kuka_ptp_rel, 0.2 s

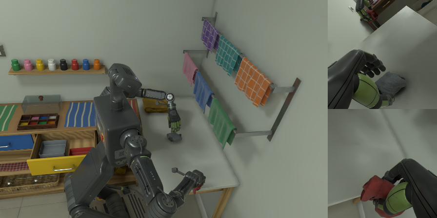R joints 84 96 -111 127 72 -26 2, 355 -325 246, 8 4 -100, 84 54 9, 14, tips 14 26 125, 22 54 126, 4 56 126, -13 49 122, -28 50 109. L joints 54 43 -60 88 108 -71 -69, 449 127 247, -3 -18 -98, 17 97 -18, 51, tips 15 -14 124, 21 -80 125, 4 -80 126, -13 -80 122, -27 -83 109. Torso joints 426. Base. Camera -252 -944 1383, 40 69 -60, 90 -44 10

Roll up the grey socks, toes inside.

R: GRIP(0.2)
L: PTP_REL {A1 1.85, A2 -0.65, A3 -1.45, A4 1.68, A5 -3.04, A6 -0.37, A7 4.01}
L: GRIP(59.7)
L: SET_thumb({thumb_x 0.0, thumb_y 1.5, thumb_z 0.0})
L: SET_index({index_x 0.0, index_y -3.6, index_z 0.0})
L: SET_middle({middle_x 0.0, middle_y -3.6, middle_z 0.0})
L: SET_ring({ring_x 0.0, ring_y -3.4, ring_z 0.0})
L: SET_little({little_x 0.0, little_y -2.7, little_z 0.0})
